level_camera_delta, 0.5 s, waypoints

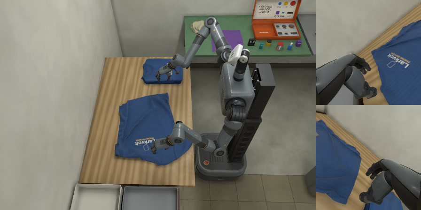R -29 1561 1358, -3 100 -1, -100 -3 1, 52, tips 17 12 124, 27 81 125, 6 81 124, -16 81 121. L -55 1560 764, -3 100 0, 100 3 -1, 52, tips 17 -13 124, 27 -81 124, 6 -81 125, -16 -81 121. Base. Camera 1758, -4 81 58, 100 5 0

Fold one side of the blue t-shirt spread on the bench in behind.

R518499497500500497501t500500500i500501500m500500500r500499500 L518500502500500497499t500500500i500500500m500500500r500500500 B500500500
